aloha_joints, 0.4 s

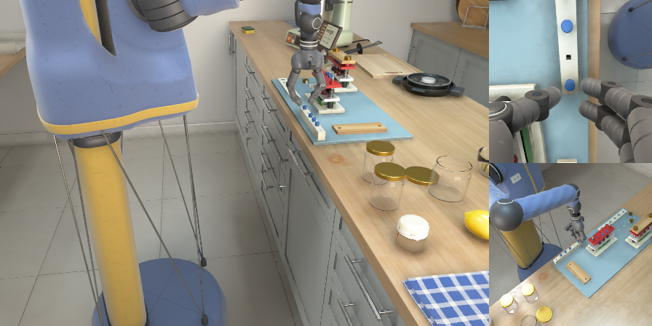R joints 110 27 -119 126 -65 3 28, 586 -81 997, 0 -1 -100, -92 39 0, 22, tips 0 -23 177, 15 21 178, -15 21 178. Torso joints 776. Base. Camera -206 -1273 1518, 37 79 -48, 91 -42 0
[1.919, 0.474, -2.074, 2.199, -1.129, 0.053, 0.486, 0.14, 0.000, -0.023, 0.177, 0.015, 0.021, 0.178, -0.015, 0.021, 0.178, 0.776, 0.000, 0.000, 0.000]

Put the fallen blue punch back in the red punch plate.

[1.913, 0.475, -2.077, 2.197, -1.127, 0.047, 0.483, 0.15, 0.000, -0.023, 0.176, 0.015, 0.022, 0.178, -0.015, 0.022, 0.178, 0.776, 0.000, 0.000, 0.000]
